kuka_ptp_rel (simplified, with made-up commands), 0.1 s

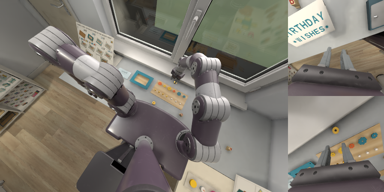R joints -25 57 18 67 0 39 -134, 505 19 79, -1 -1 -100, -35 -94 1, 37. L joints 90 9 49 111 -1 12 61, 62 455 126, -1 -1 -100, -51 -86 1, 32. Torso joints 722. Base. Camera -10 30 822, 31 18 -93, 50 -87 0

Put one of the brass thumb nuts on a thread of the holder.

R: PTP_REL {A1 1.07, A2 2.01, A3 -0.85, A4 -2.11, A5 -0.21, A6 0.91, A7 -5.22}
L: PTP_REL {A1 0.04, A2 0.04, A3 -0.01, A4 -0.05, A5 0.03, A6 0.03, A7 -0.08}
